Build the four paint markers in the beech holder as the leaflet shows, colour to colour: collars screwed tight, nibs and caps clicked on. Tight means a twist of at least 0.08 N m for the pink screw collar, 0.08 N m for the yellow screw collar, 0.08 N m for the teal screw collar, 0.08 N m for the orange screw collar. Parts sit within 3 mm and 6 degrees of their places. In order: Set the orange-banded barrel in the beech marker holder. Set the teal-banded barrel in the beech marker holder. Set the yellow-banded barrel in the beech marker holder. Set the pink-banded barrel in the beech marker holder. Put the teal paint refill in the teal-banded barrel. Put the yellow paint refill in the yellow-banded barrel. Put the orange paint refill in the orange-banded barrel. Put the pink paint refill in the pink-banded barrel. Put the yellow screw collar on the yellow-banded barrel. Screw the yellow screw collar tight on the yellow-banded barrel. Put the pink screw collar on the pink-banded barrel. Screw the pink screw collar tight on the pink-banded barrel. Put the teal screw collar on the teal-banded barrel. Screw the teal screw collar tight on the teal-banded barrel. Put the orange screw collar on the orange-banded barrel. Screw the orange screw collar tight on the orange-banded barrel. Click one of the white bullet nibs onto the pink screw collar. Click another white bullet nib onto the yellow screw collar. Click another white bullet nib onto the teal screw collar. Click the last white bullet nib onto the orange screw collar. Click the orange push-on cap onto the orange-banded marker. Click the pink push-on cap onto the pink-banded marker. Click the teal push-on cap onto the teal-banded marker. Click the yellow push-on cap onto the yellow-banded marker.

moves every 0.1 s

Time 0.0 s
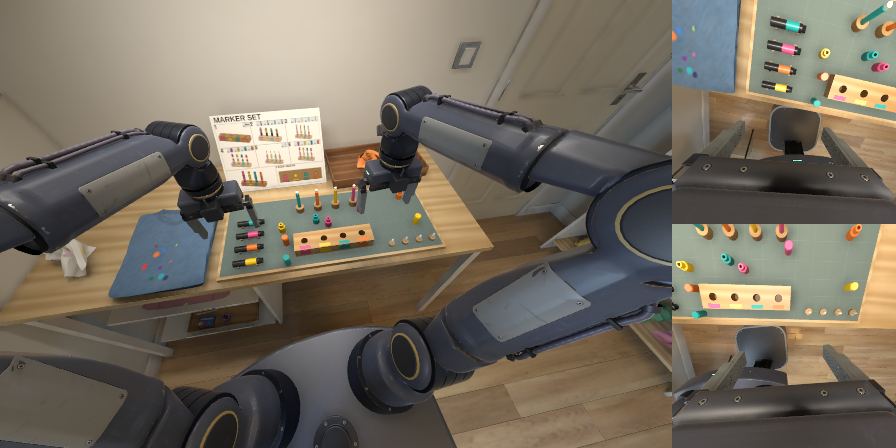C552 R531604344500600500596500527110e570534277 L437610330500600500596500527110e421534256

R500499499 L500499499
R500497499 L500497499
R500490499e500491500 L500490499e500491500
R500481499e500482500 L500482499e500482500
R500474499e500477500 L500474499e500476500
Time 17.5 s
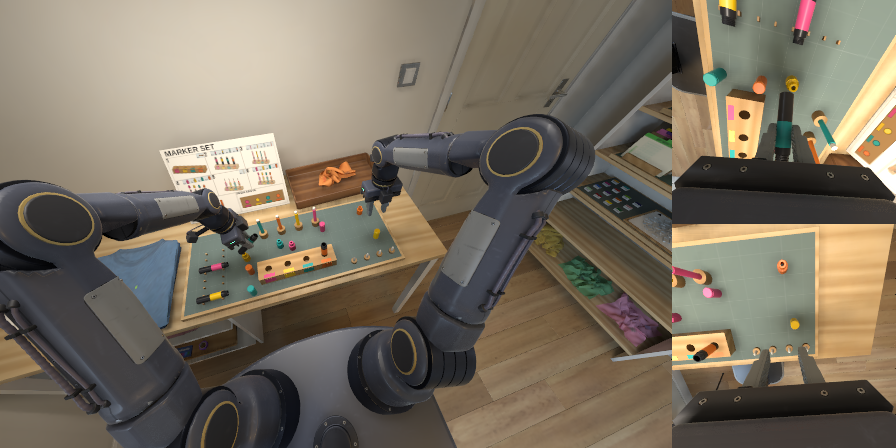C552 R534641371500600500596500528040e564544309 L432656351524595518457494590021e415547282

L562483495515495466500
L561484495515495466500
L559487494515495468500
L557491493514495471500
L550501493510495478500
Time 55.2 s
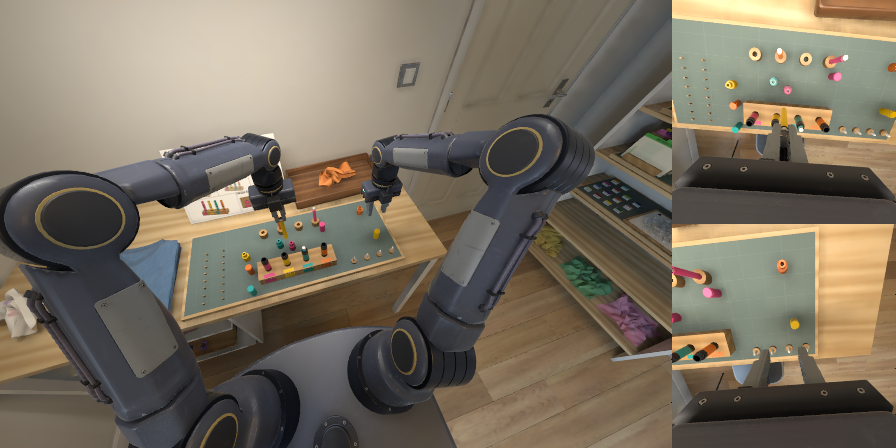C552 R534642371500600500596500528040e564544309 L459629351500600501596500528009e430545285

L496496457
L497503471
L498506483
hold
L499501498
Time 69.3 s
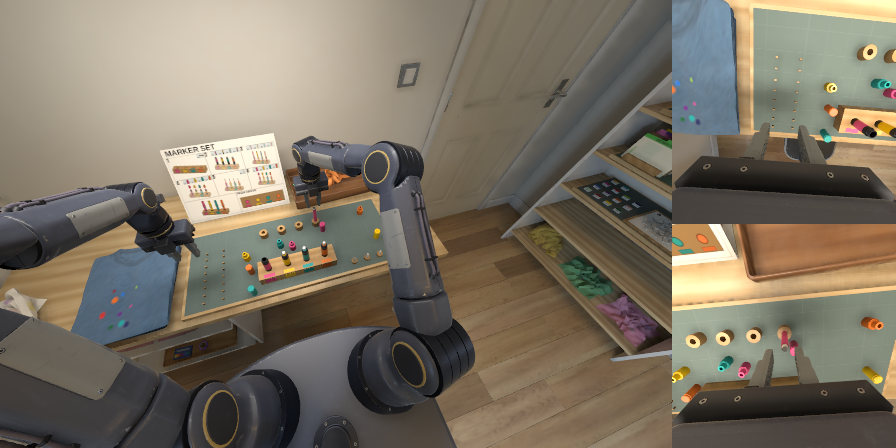C552 R480655391500600500596500528030e528568335 L395642330500600500596500528040e408542263

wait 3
R501499500 L502499500
hold
L502499500
hold
hold
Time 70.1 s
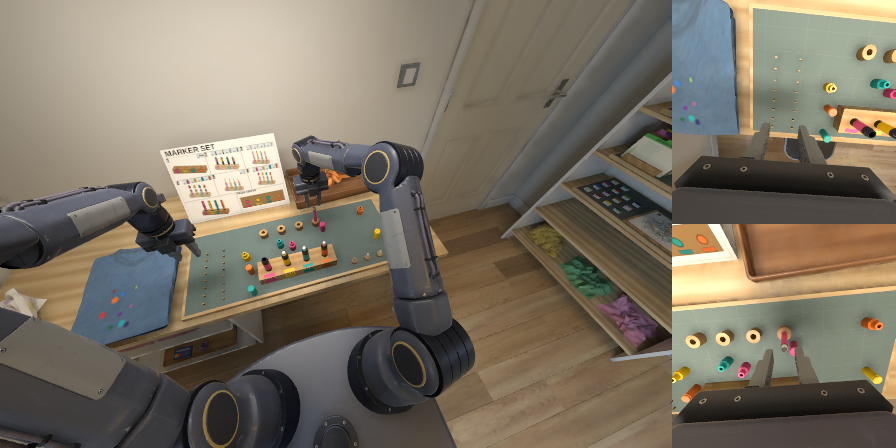C552 R480655391500600500596500528030e528568335 L395642330500600500596500528040e408542263

R501506499
R502512500
R502514500e501510506
R501510499500500500478
R501506499
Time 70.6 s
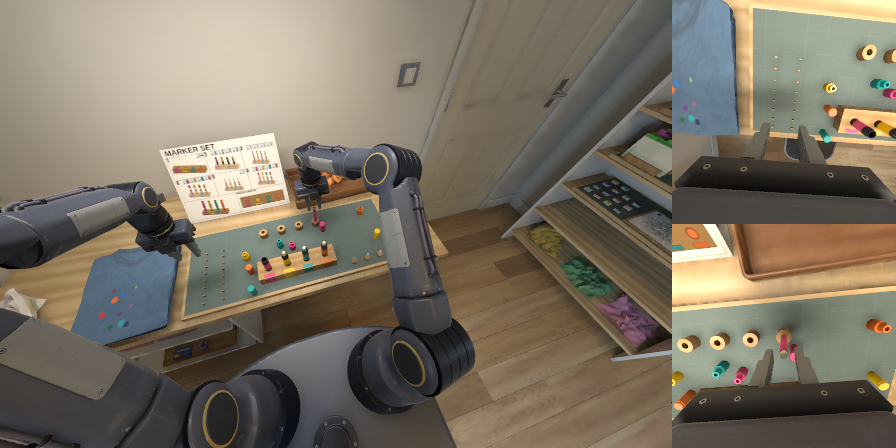C552 R480660391500600500596500528030e528571337 L395642330500600500596500528040e408542263

R501502499
hold
hold
hold
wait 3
R500491499
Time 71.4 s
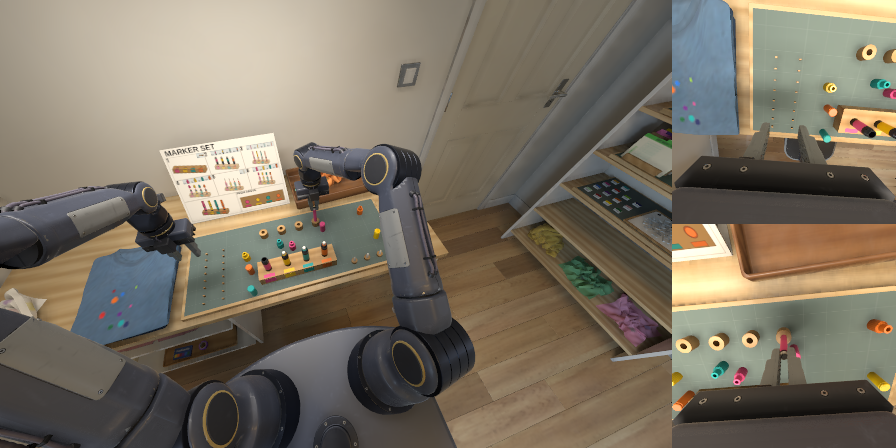C552 R480660391500600500596500528009e528571337 L395642330500600500596500528040e408542263

R500482499
R500472499
R500467498
R496464492
R490465483
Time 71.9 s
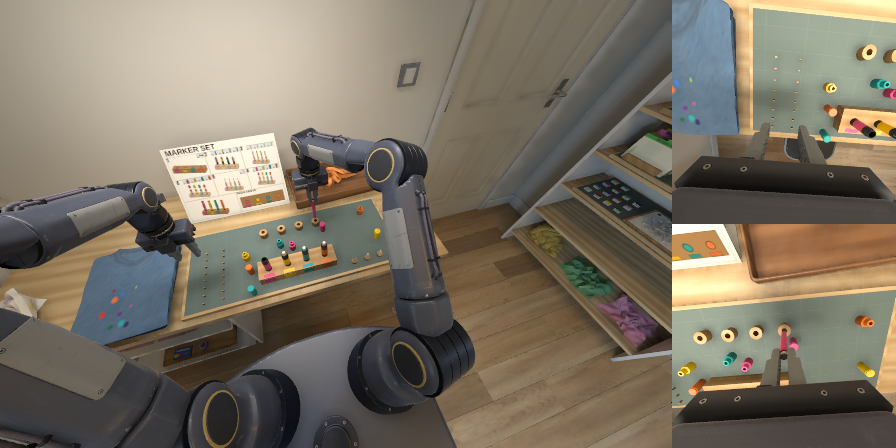C552 R480649391500600500596500528009e529565333 L395642330500600500596500528040e408542263

R481470469
R474474459
R469477451
R468481449
R468484448
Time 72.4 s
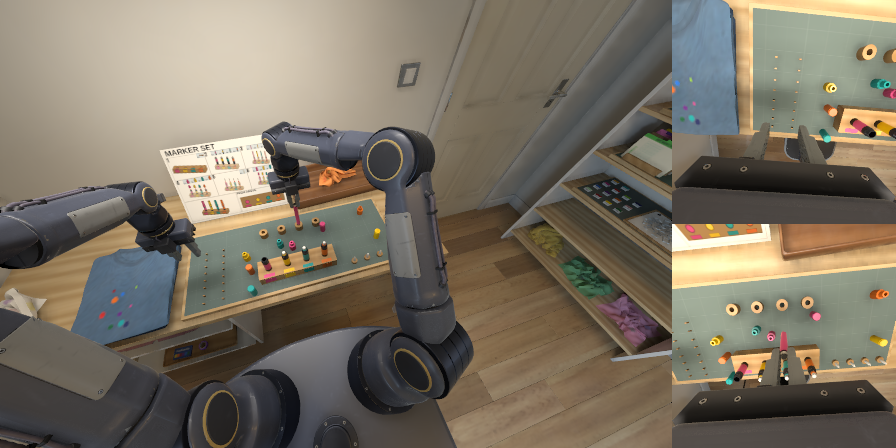C552 R466634370500600500596500528009e526554323 L395642330500600500596500528040e408542264

R467486447
R467488448
R466490447499499500500e484493486
R471495454e485497489
R475499459e485498490
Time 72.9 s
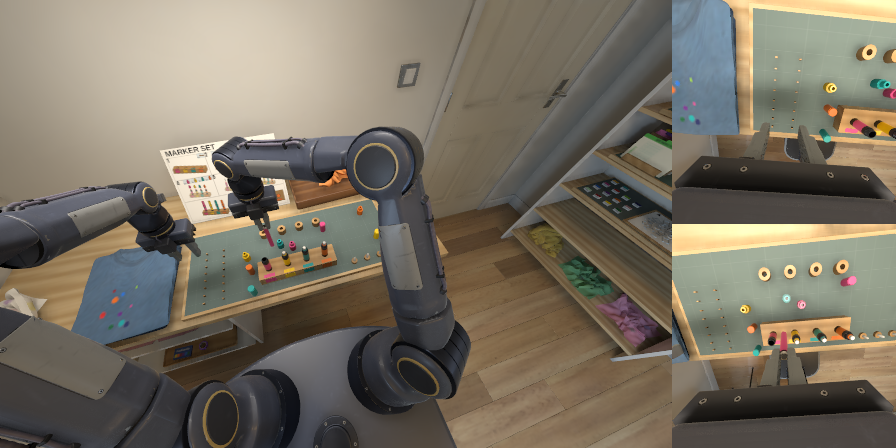C552 R448629344500600500596500529009e518549314 L395642330500600500596500528040e408542264

R484503473
R491505484
R498505494
hold
hold
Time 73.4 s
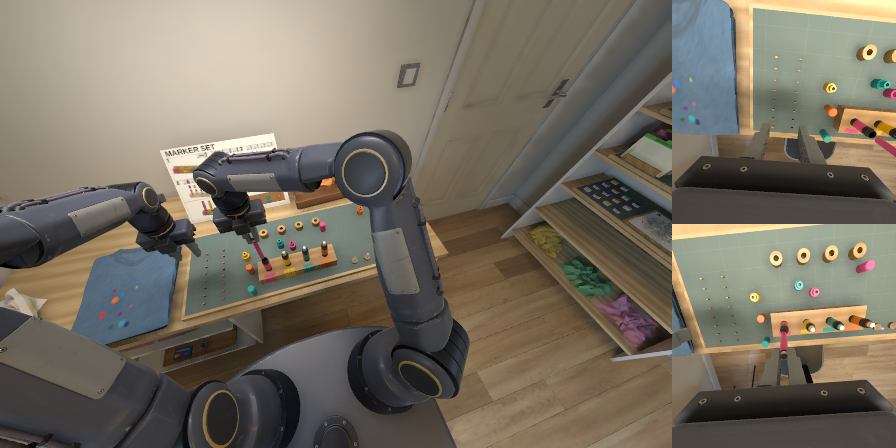C552 R443631336500600500596500529009e514549312 L395642330500600500596500528040e408542264

hold
R501499499
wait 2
R501504500
R502509501
R502510501
R501507500
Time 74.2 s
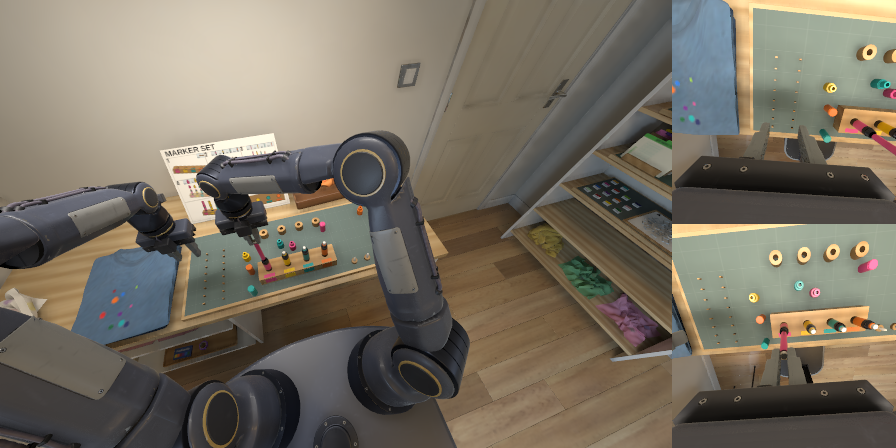C552 R443633337500600499596500529009e514550313 L395642330500600500596500528040e408542264

R501505499
R502505499
hold
R501501499
hold
hold
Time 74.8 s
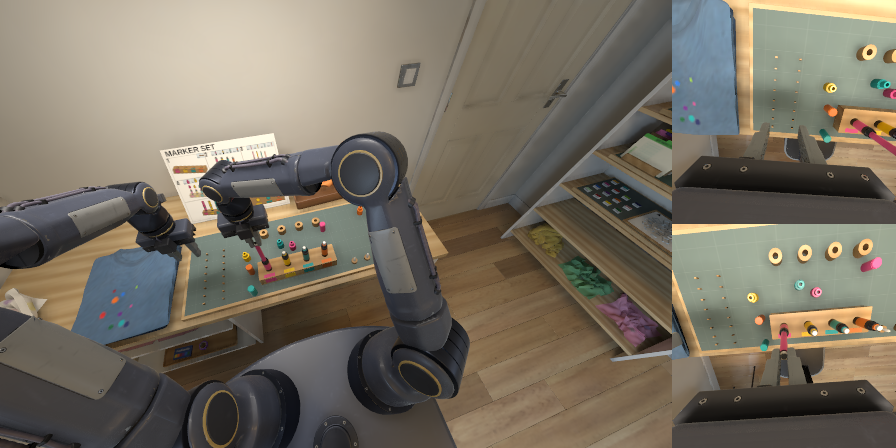C552 R443636336500600499596500529009e513550313 L395642330500600500596500528040e408542264

R501505500
R501513500
R502522499
R502529499
R502532499
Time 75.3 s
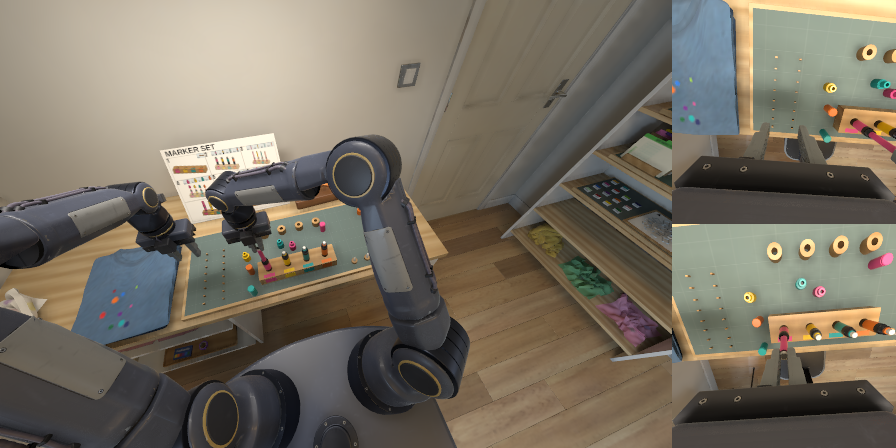C552 R443645336501600499596500529009e511553315 L395642330500600500596500528040e408542264

R501530500
R501524499
R501518499
R501511499
R501507499500500500521
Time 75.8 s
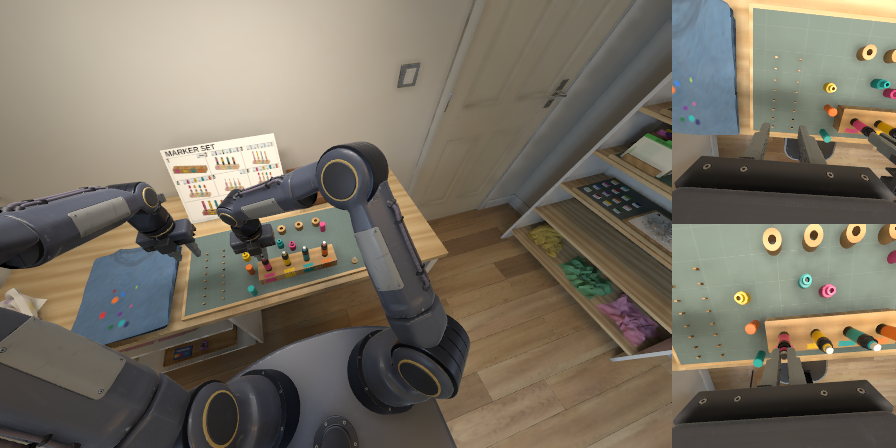C552 R443657336500600499596500529009e508557317 L395642330500600500596500528040e408542264

R501503499
hold
hold
hold
hold
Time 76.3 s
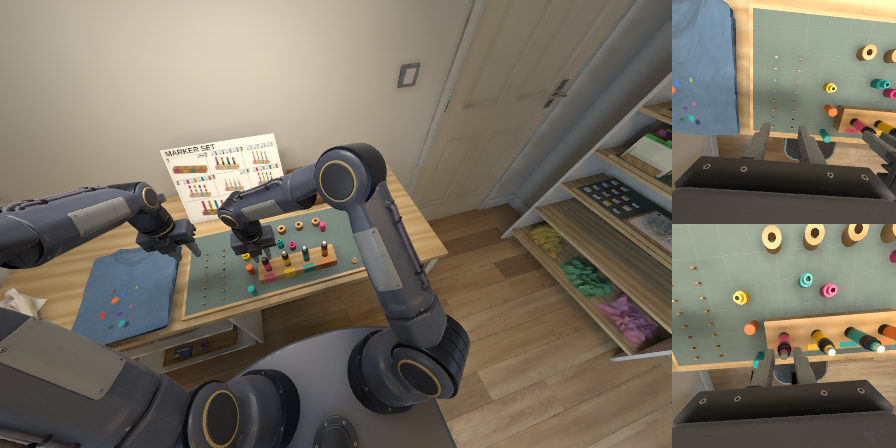C552 R443658336501600499596500529030e507557318 L395642330500600500596500528040e408542264

hold
hold
L508503498501500500500
L516508497503502499500
R502499500 L526515498511508499500
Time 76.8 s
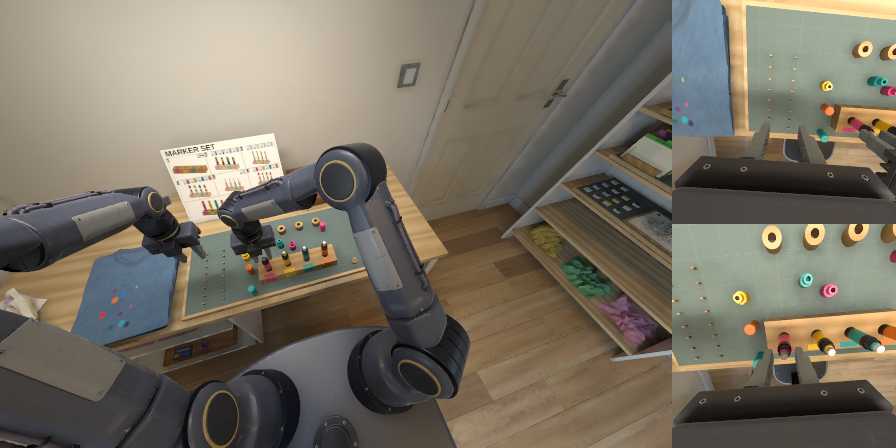C552 R443658336501600499596500529030e507557318 L399644330501600504597498526040e408542263

L533521500520513498500
L537522500526517497500
R501498499 L538520501528519496500
R501493499 L538518500529519497500
R500486500500500501514 L537516499529518497500
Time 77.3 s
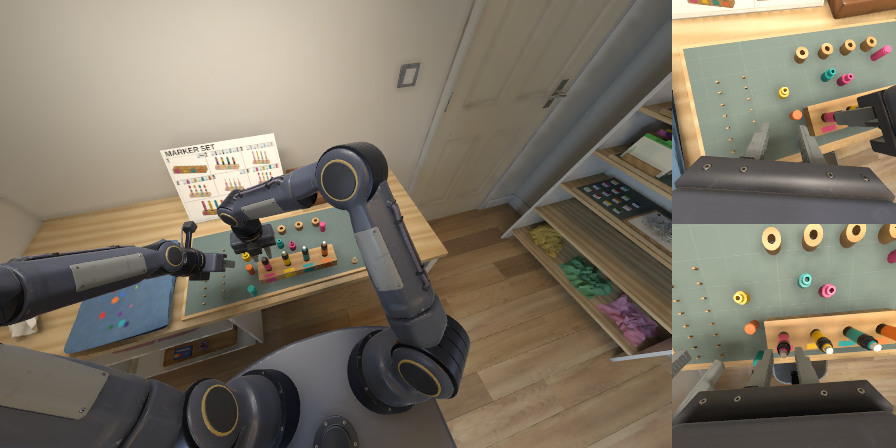C552 R444656337500600499596500529030e508557317 L418656330514588546599489491040e404542255

R495482503 L538514497529519497500
R488483506 L540513496530520497500e443547496
R477495512 L544511495531520496500
R469510517 L546510494529519496500
R463524521 L545511494522514497500
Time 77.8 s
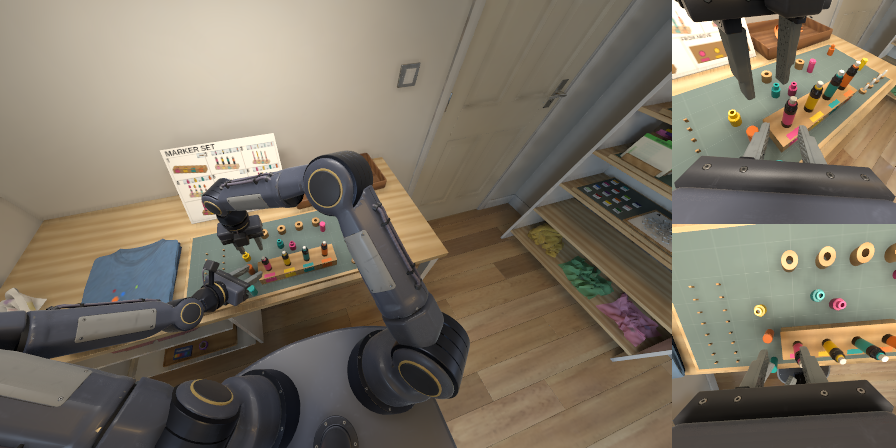C552 R433654343500600499596500529044e502561318 L439662328539554574589498455040e379565256

R462531522501500500500 L542512496514507498500
R469533518 L537509499508498498500
R476532513 L530505502506489498500
R486525508 L524502509505483498500
R494517504 L519502517506480498500e518554557
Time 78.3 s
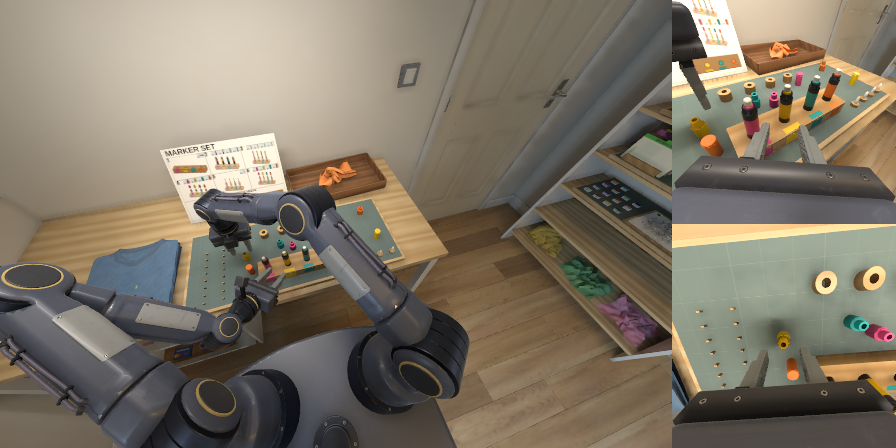C552 R420669350501600499596500529044e487582320 L455666330530542586594500467040e378587280

R499507502 L514501518505484499500e517543543
R500502500 L507500514502491500500e511521521
L503499508501496500500e504506508
R501499498 Le502502503
hold
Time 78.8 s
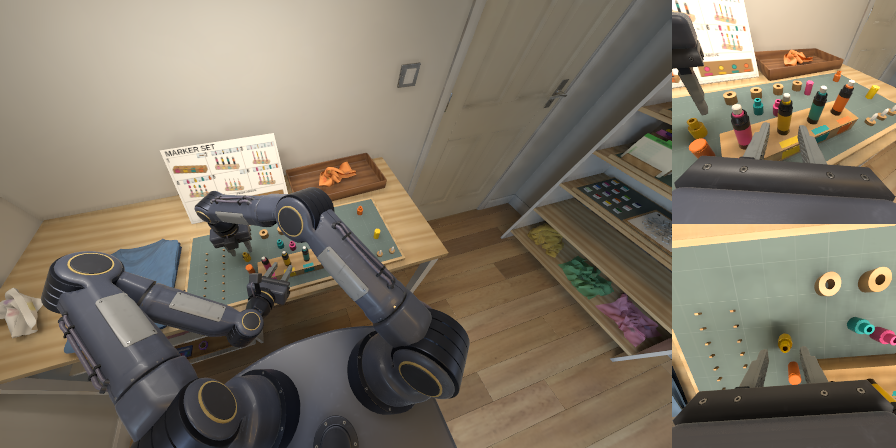C552 R419671350500600500596500529044e486584320 L458666335519539590598500479040e383599292

L501499500
hold
hold
R501507500 L502502505
R502515501 L504504511
R502523501 L505506516
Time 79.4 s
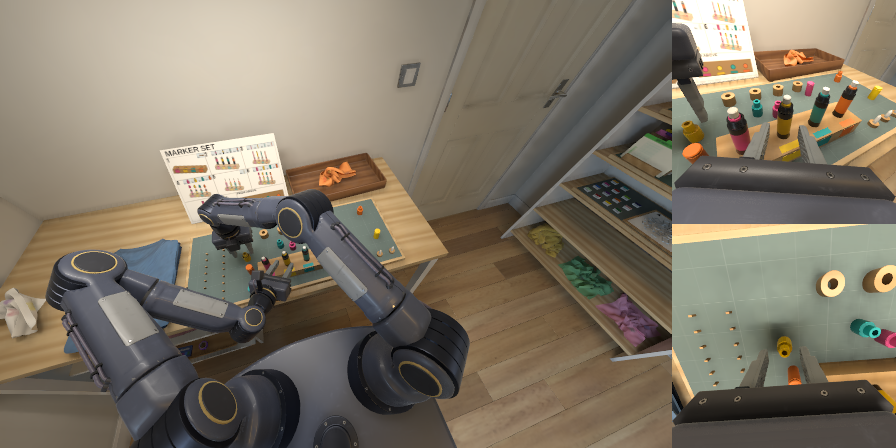C552 R419675351500600500596500528044e486586321 L458667338519539590598500479040e384600293

R502524500 L505506517
R501521499 L504506514
R501512500500501501475 L503504509500501500477
R501505500 L502501504
R501502500 L502500501
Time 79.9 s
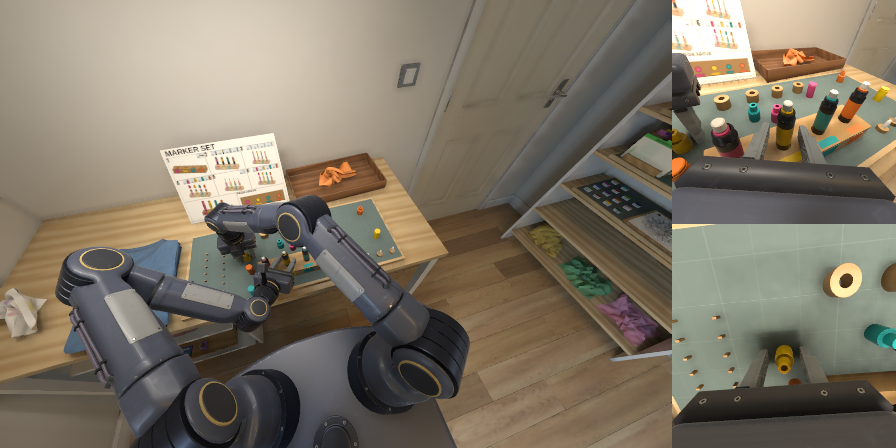C552 R419683351499600500596501528044e485590322 L460670344520539590598500478039e386600295

hold
hold
L501499500
hold
L501499500500500500496
hold
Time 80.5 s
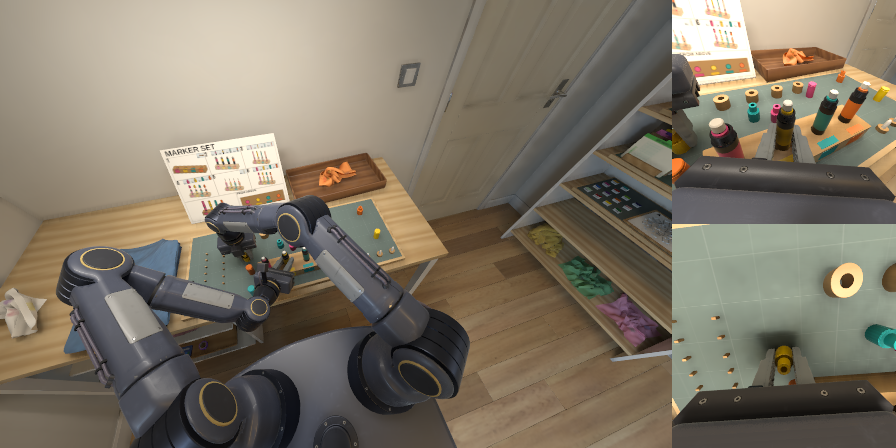C552 R419683351499600500596501528023e484591322 L460670344520539590598500478021e386600295

hold
R502490499500499500500
R503481499501496500500
R505473498501485500500e511483502
R509472497501473501500e515480506
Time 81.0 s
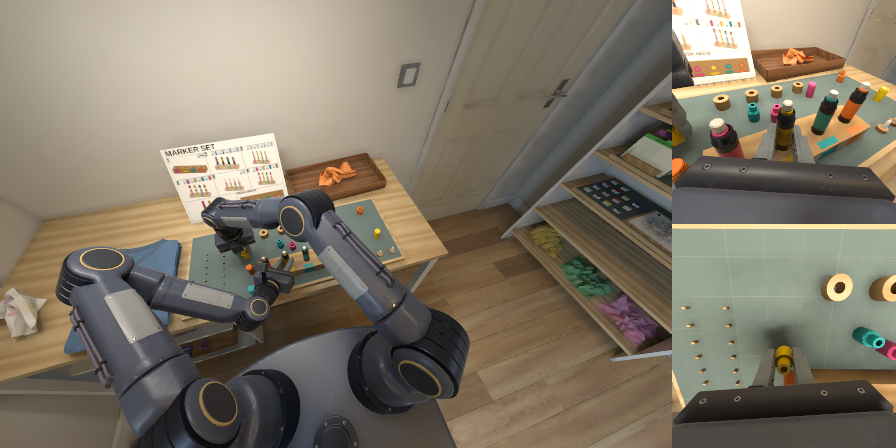C552 R420675350499600501591500542023e487586322 L460670344520539590598500478021e386600295

R511476497501466501500e517481507
R511481497502463501500e516484506
R510485497502462500500e515489506
R510486498502462500500
R510487498502462500500
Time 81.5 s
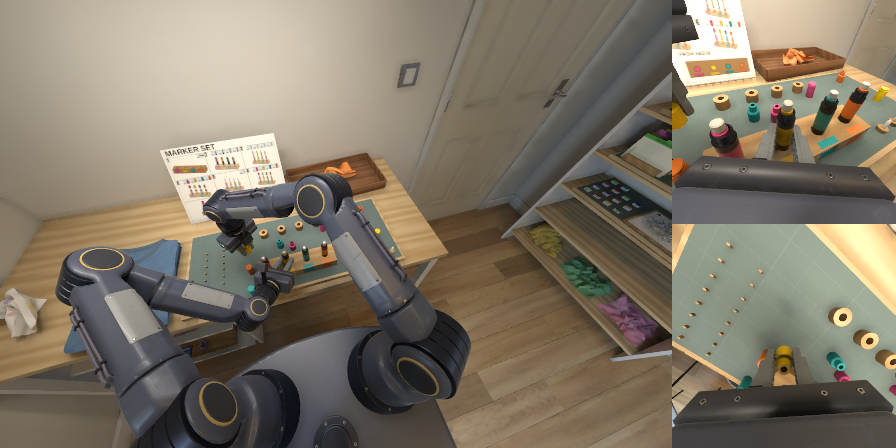C552 R425667349497600502551499586023e495578325 L460670344520539590598500478021e386600295

R510488497503462501500
R511488497503462501500
R511488497503462500500
R512489497503461500500
R511489496503462500500
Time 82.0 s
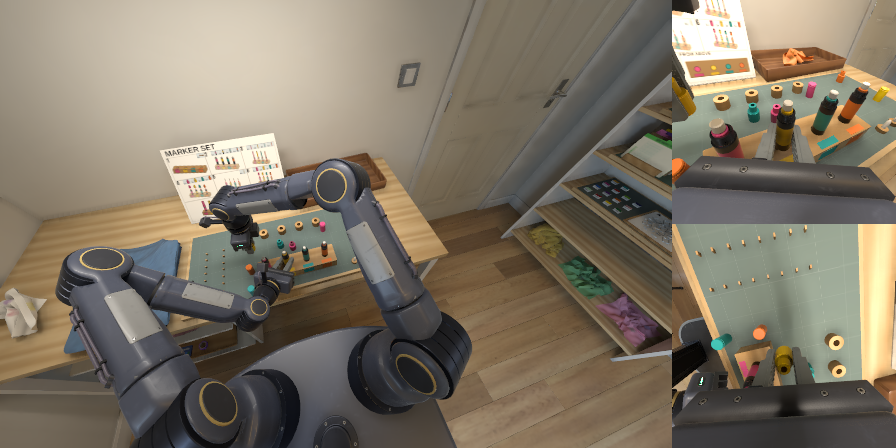C552 R431661348494600505478494597023e504572328 L460670344520539590598500478021e386600295

R512489497503463500500
R512489497504462499500
R513490497504462499500e519498508
R513491496504462499500
R513490496504462500500
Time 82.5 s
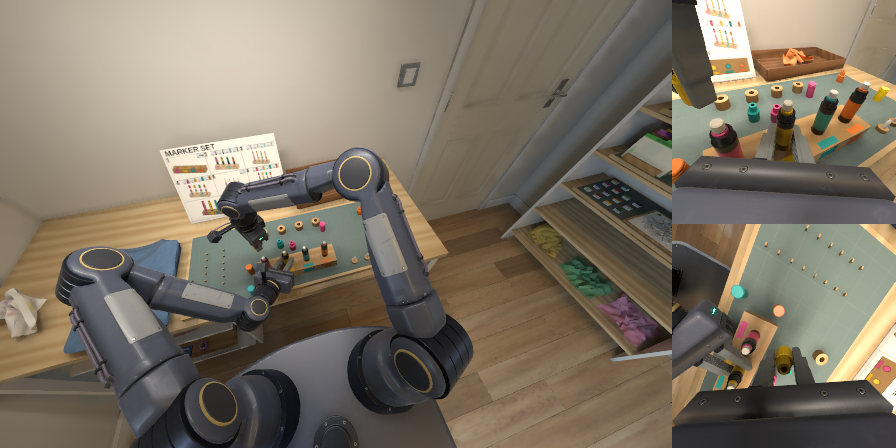C552 R436656347491599506421489561023e513569331 L460670344520539590598500478021e386600295

R512490496504462500500
R513491496504461500500
R513492496505462499500
R513492496505463499500
R513492496505462499500
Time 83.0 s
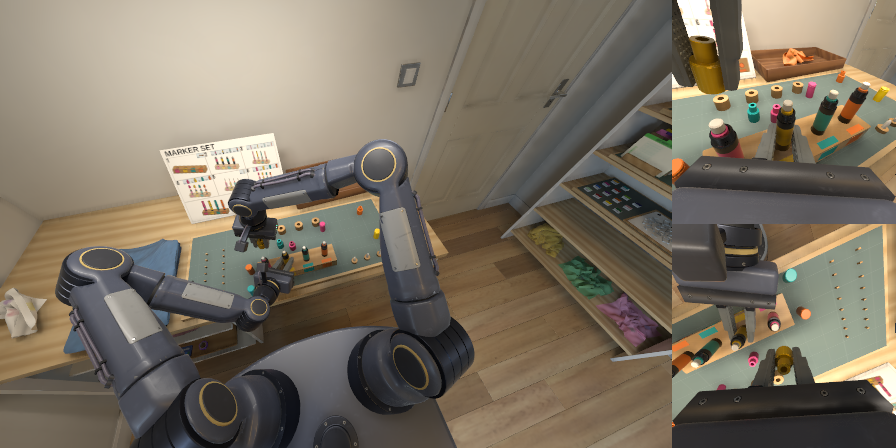C552 R443651345487599507401488496023e523567333 L460670344520539590598500478021e386600295

R514492496505462499500
R513492496506463499500e520502506
R514493496506462499500
R514494496506462499500
R516494495506462499500
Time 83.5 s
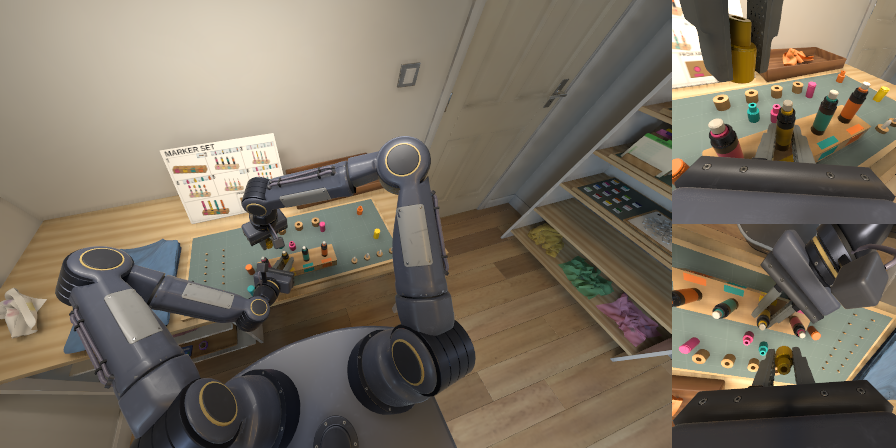C552 R449648343484598508426493433023e533568336 L460670344520539590598500478021e386600295

R518495494506463499500
R523499493505467499500
R524503494504473500500
R519509495503483500500
R510512497
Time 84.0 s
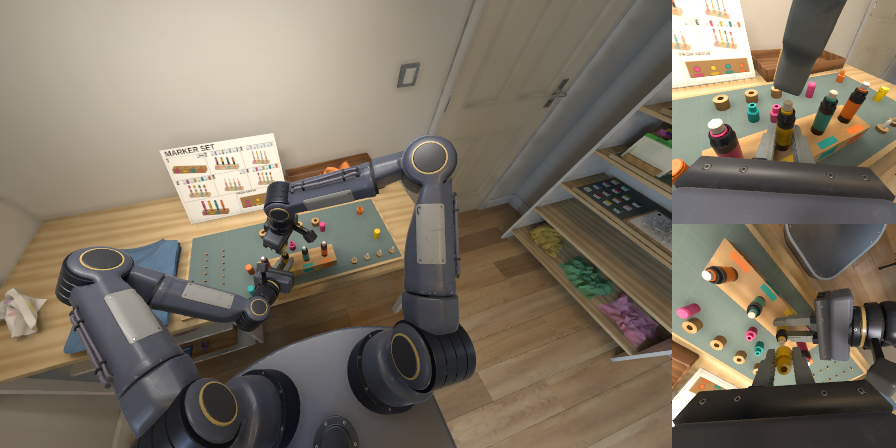C552 R459649341481598507464500407023e544568336 L459670344520539590598500478021e385600295

R504509498
hold
R501499499500500500500
hold
R500499499
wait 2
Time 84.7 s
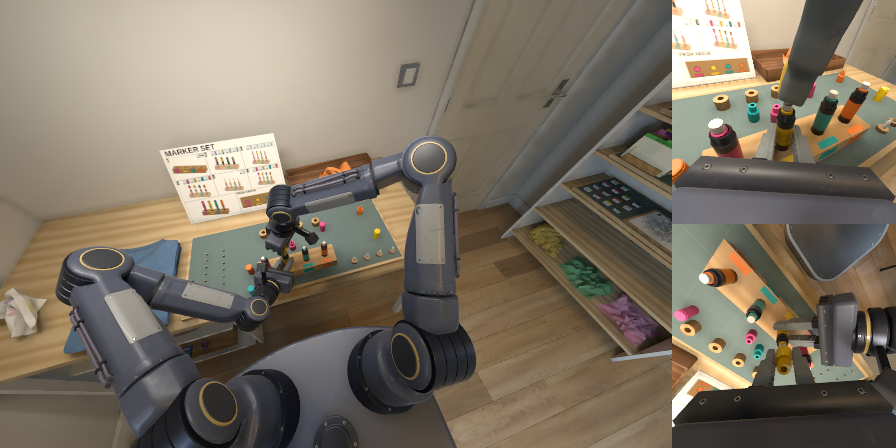C552 R460651340481598507464500407023e545568337 L460670344520539590598500478021e385600295

hold
R501505500
R502510500e500509505
R502512500
R502510499
R501507499
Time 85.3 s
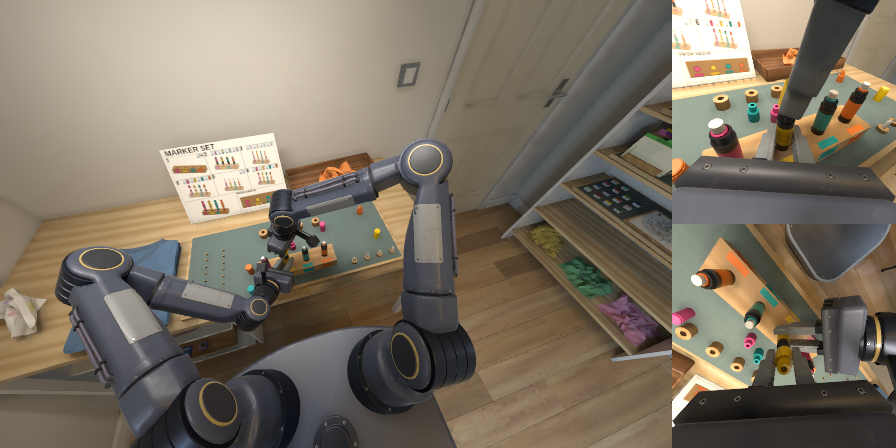C552 R460655341481598507464500407023e544571338 L460670344520539590598500478021e385600295

R501504499
R499502500
R497501501
R497501500499500498500
R499501499498500496500
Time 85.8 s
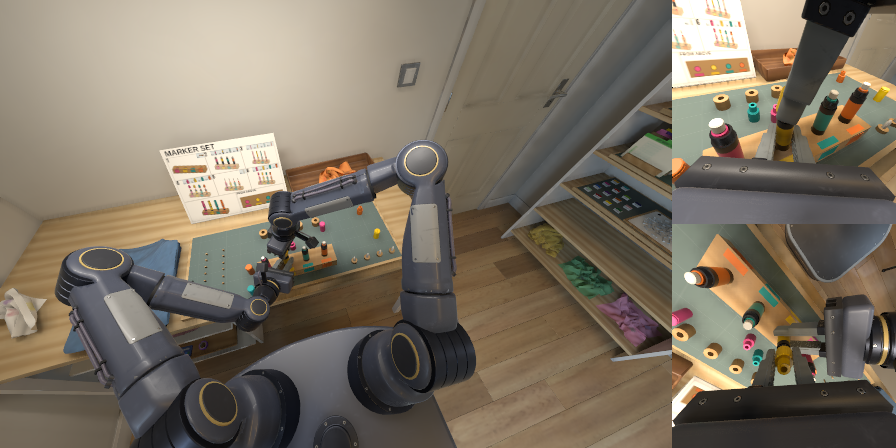C552 R459657341482598507464500407023e543572339 L459670344520539590598500478021e385600295

R500501499497500492500
R500501499496500490500
R500501499496499490500
R501501499497500492500
R501500498499500495500
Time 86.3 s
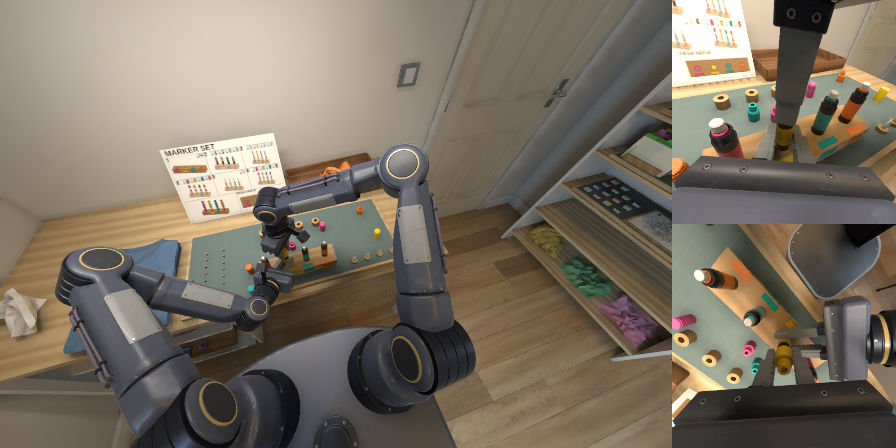C552 R459658341498600501465500406023e535574340 L460670344520539590598499478021e385600295

hold
R501500499
hold
R501500499499504500500
R501500499499523500500
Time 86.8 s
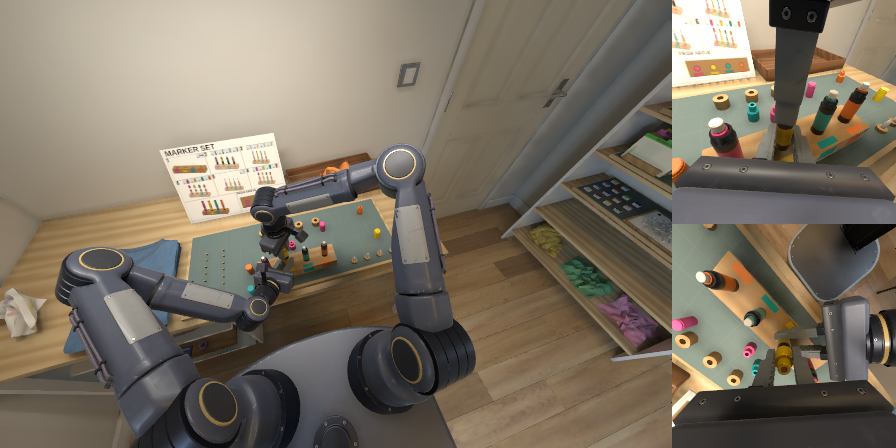C552 R459658341500600500464500407023e534574340 L460670344520539590598499478021e385600295

R501500499500543500500
R501500499500554499500
R501500499499557499500e494490494
R501500499499556500500
R501500499500556500500
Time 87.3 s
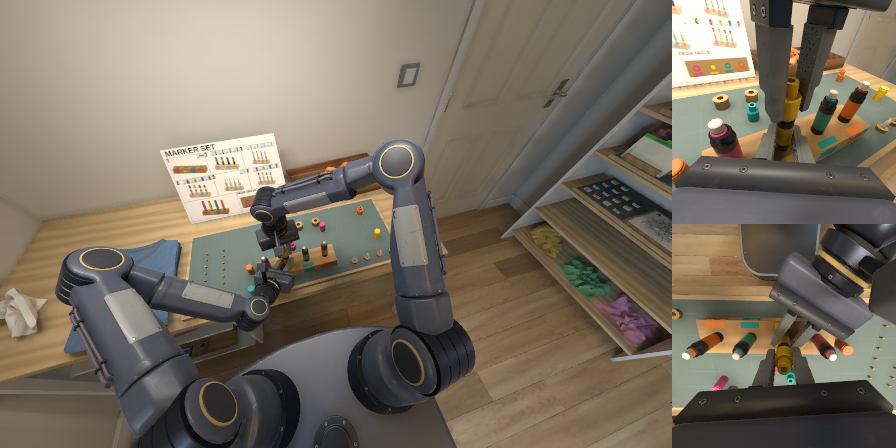C552 R459658341500600500404500471023e531569336 L460670344520540589598500478021e386600295

R501500499500557500500
R501500499500557500500
R501500499500556500500
R501500499500556500500e493491491
R501500499500557500500
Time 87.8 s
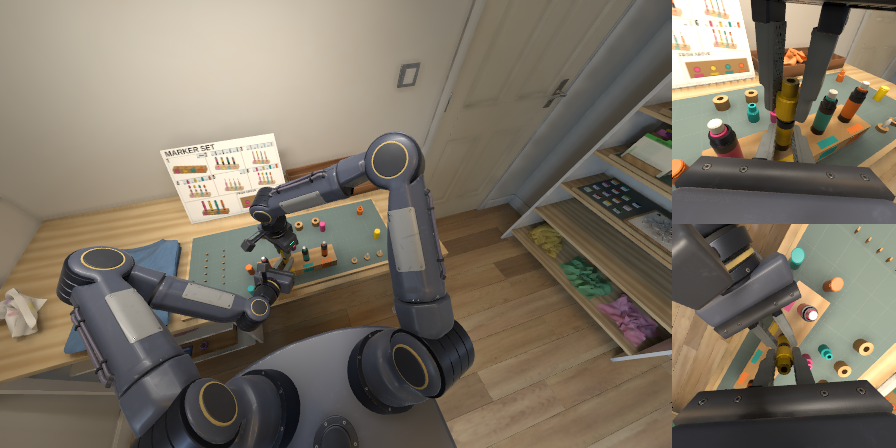C552 R459658341500600500426500567023e527562330 L460670344520539590598500478021e386600296

R501500499500556500500
R501500499500557500500
R501500499500556500500 L500499499500499499500
R501500499500557500500
R501500499500556500500
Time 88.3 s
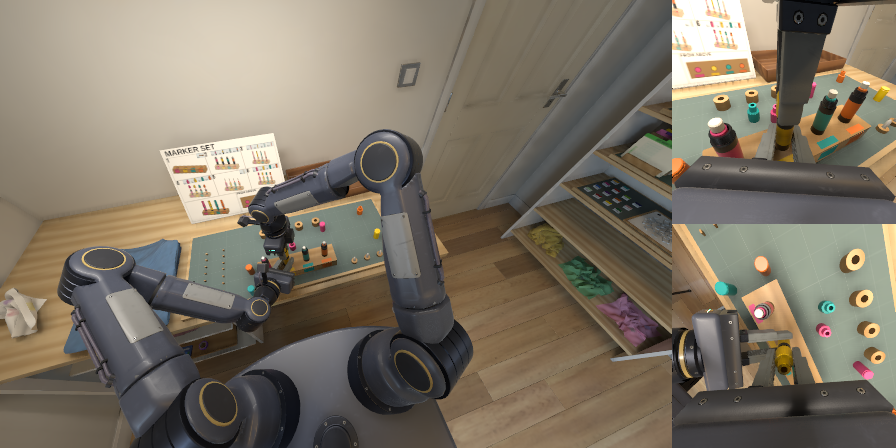C552 R459658341500600500517500598023e522556324 L460670344520539590598500478021e386601296

R501500499500557500500
R501500499500557500500
R501500499500556500500
R501500499500556500500e490493488
R501500498501556500500
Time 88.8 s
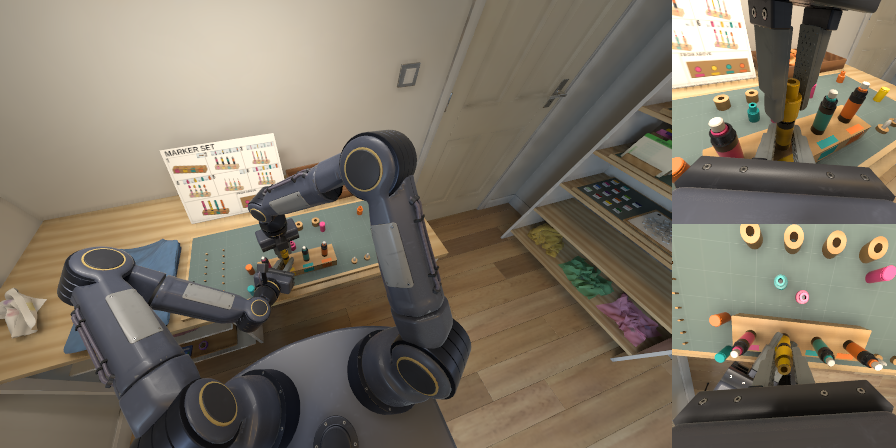C552 R459659341500600499593500537023e516552317 L460670344520539590598500478021e386601296

R501500498501557500500
R501500498500557500500
R501500499500556500500
R501499499500557500500
R501499499500557500500
